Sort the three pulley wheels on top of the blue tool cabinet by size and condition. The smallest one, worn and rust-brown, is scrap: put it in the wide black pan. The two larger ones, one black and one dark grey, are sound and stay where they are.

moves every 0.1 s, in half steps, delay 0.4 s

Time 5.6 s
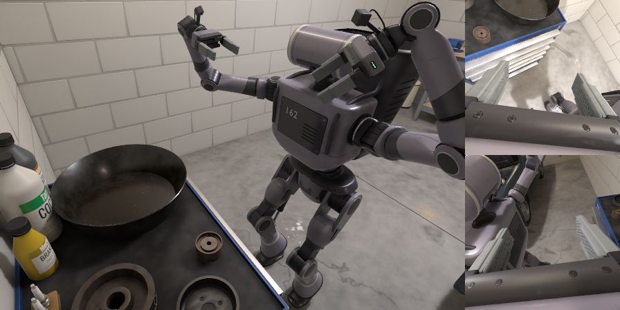C534 R496556484567524430427505432094e478604558 L549554404430569517510485598094e622573365

hold
L491514492500498500500
L475534480497494501500
L457556467497488501500
L447572456495482501500
L443580452495478501500
L442584449495476501500
L444584450493476503500
L444584450493474503500
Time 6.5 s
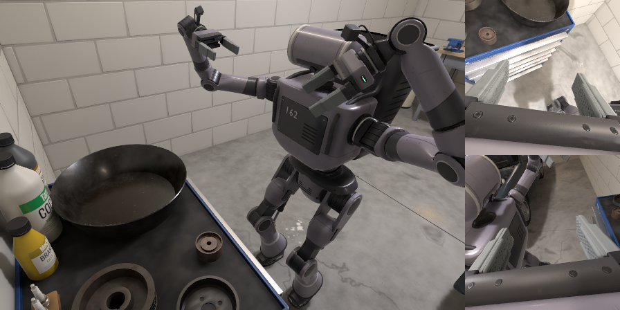C534 R496556484567524430427505432094e478604558 L543562399429569512504487599094e622577364

L445582451492474502500
L446584449492472502500e489518496
L445584448492472502500
L446582449493474503500
L444584450493476503500
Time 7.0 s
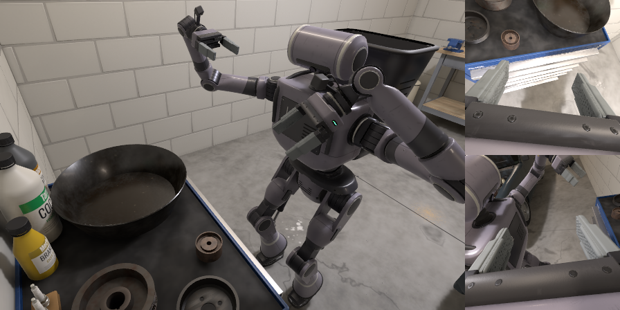C534 R496556484567524430427505432094e478604558 L528584386427568492482492598094e622586361

L445582451493476503500
L444578453493478503500
L445572455495482501500
L449564460496486500500
L457550470497492501500
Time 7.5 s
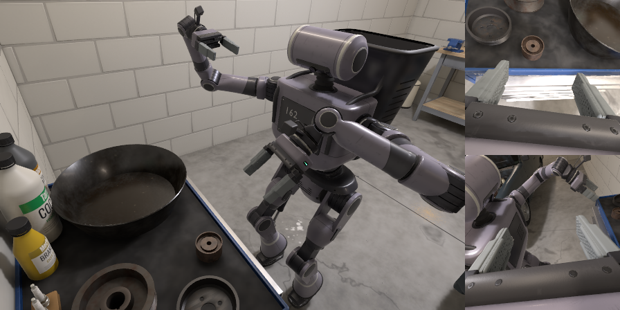C534 R496556484567524430427505432094e478604557 L515604374429565473462497592094e616591360

L472532481
L489514491
hold
hold
L497502498
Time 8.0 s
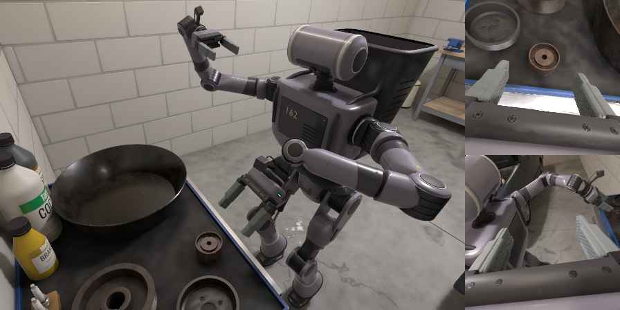C534 R496556484567524430427505432094e478604557 L500623363433563460449500586094e606598360

L479514492501500498500e484496504
L463530485503500495500
L452538478503500495500
L455538478503500495500
L461532479
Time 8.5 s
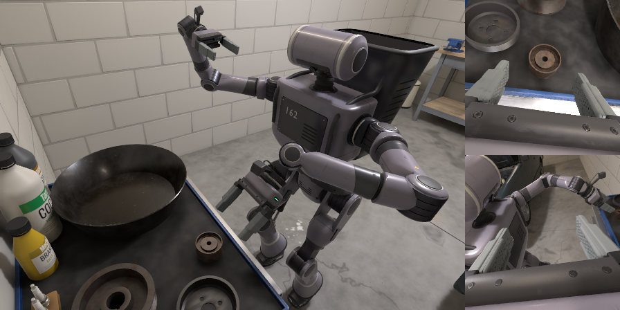C534 R496556484567524430427505432094e478604557 L499625362433563460449500586094e605599360

L466526482
L476520486
L485512491499500502460
L491506495500500500460
L497504498500500500460
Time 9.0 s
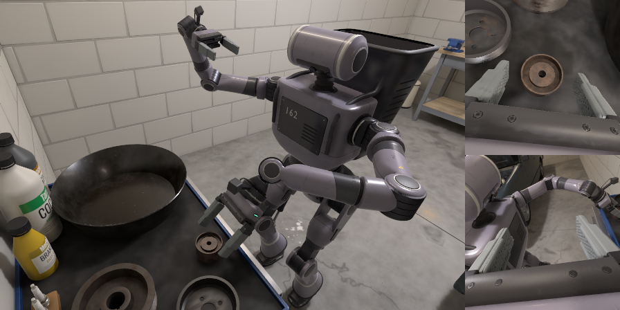C534 R496556484567524430427505432094e478604557 L488634357436567462449500586094e595601362

L498500499
L500500500500500500460
L500500500500500500490
L500500500500500500490
L500500500500500500490
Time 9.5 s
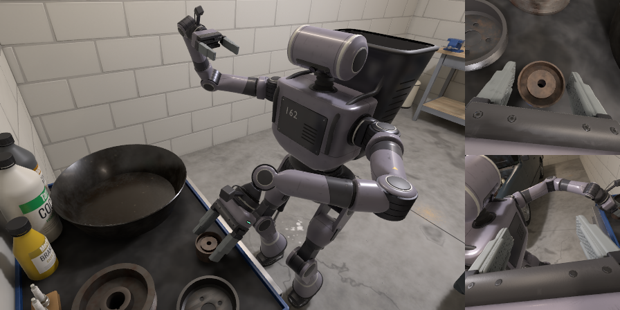C534 R496556484567524430427505432094e478604557 L485636355436566462449500586064e592603363

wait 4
L500476500
L499448502
L494418506
L491408511499502502500
L484404516499504502500e480456514
L476410521500506500500e474454520
L470424526500506500500
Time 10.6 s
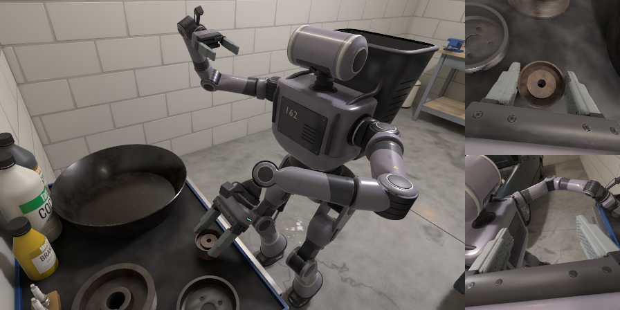C534 R496557484567524430427505432094e478604557 L485632355436567462449500586064e592601364

L469444528500506500500
L479468520
hold
hold
hold
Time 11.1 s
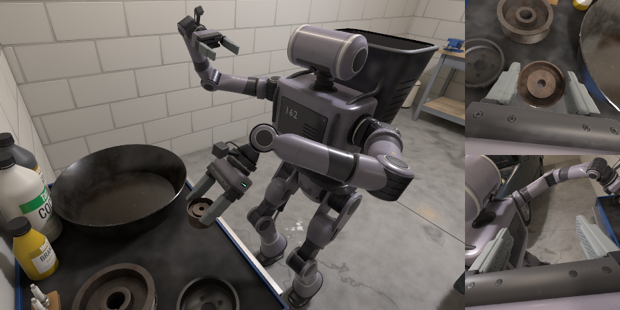C534 R496556484567524430427505432094e478604558 L480610359434567464452500588064e586590368

L474498524499504502500
L446496551499510502500
L426494572499514502500
L423496578498516503500
L420500578500518504500
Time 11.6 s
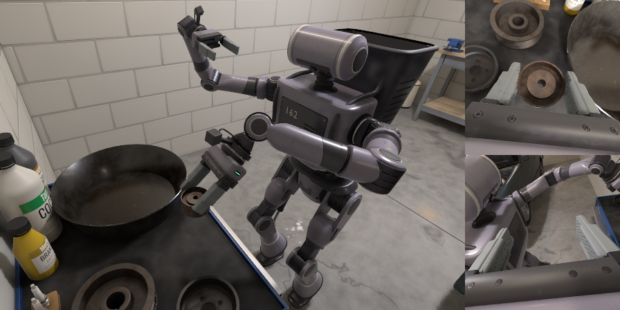C534 R496556484567524430427505432094e478604558 L477606362434566465454500589064e583588370

L420504578500520504500
L420512575498520503500
L422522572497518505500
L425538567498518503500
L434552556498514503500
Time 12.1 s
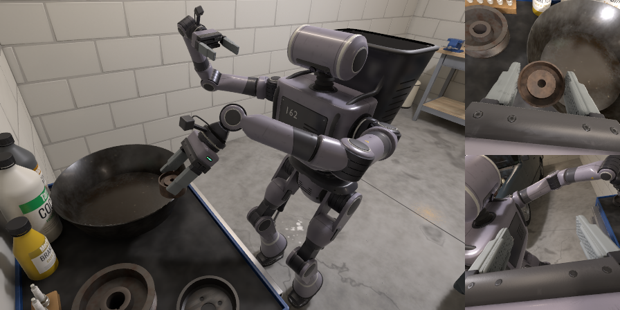C534 R496556484567524430427505432094e478604557 L460605378429565473465500594064e568588381

L449562539501510503500
L463568522
L476566509499502502500
L484560504
L490550501
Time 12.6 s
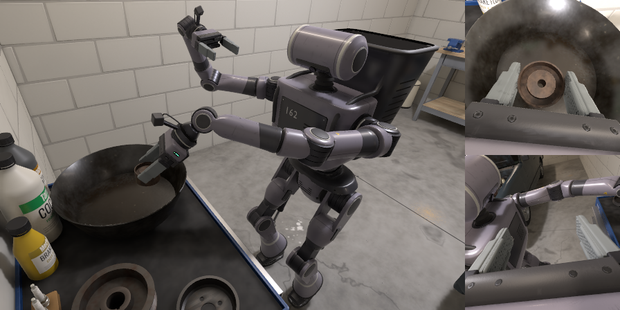C534 R496556484567524430427505432094e478604558 L440614396424563484480500598064e553593401

L493540500
L497528498
L497518501
L501508498
L500502500
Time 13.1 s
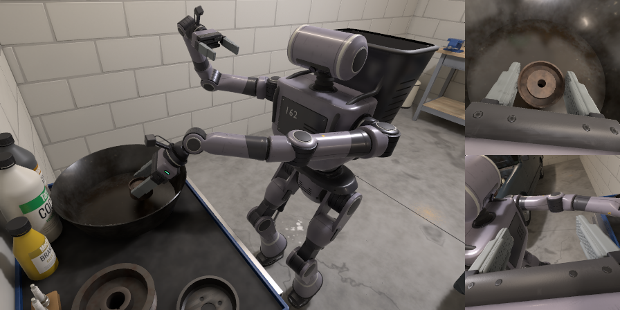C534 R496556484567524430427505432094e478604558 L433630400423562486483500598064e548601410

hold
hold
L500498500500500500530
L500500500
hold
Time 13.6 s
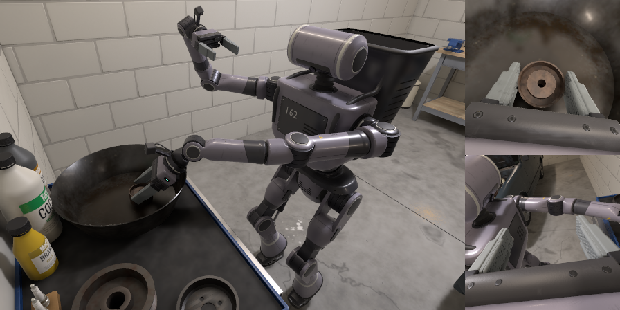C534 R496556484567524430427505432094e478604558 L433635399423562486482500598064e547603412

hold
hold
hold
L502496501
L506476501
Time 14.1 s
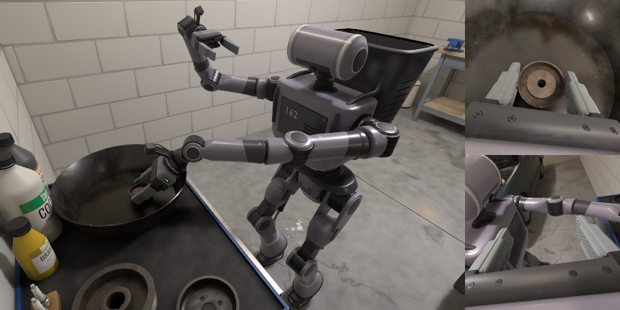C534 R496556484567524430427505432094e478604558 L433635399423562486482500598072e547603413

L511450502
L522428502
L532416505
L545412506
L550418509
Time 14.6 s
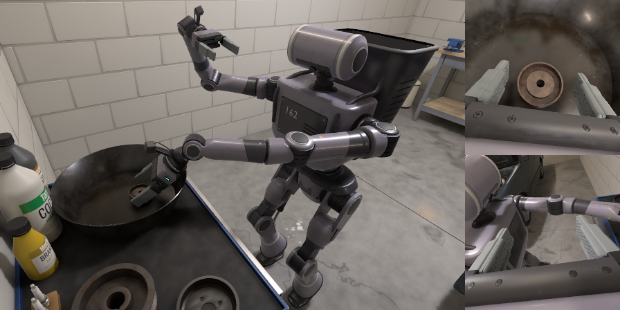C534 R496556484567524430427505432094e478604558 L433633400423562486483500598094e548602411

L555426510
L557436511
L550448509
L542462509
L522480506
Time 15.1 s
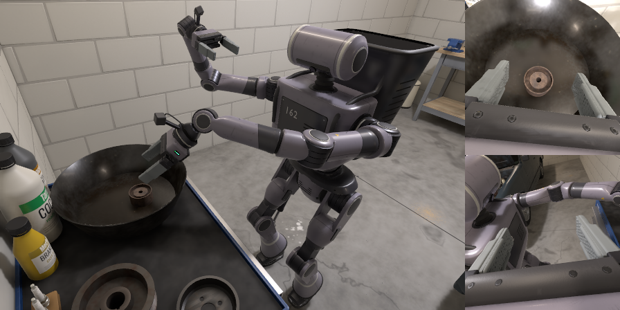C534 R496556484567524430427505432094e478604558 L441614401423562486482500598094e555592397

hold
hold
hold
hold
hold
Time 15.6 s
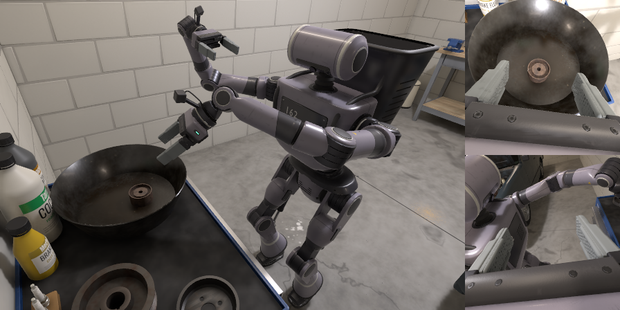C534 R496556484567524430427505432094e478604558 L454600403423562486483500598094e562586388

L500500500
hold
hold
hold
hold
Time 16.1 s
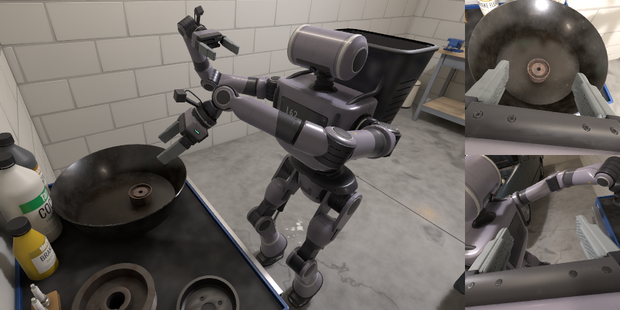C534 R496556484567524430427505432094e478604558 L454600403423562486483500598094e562586388

hold
hold
hold
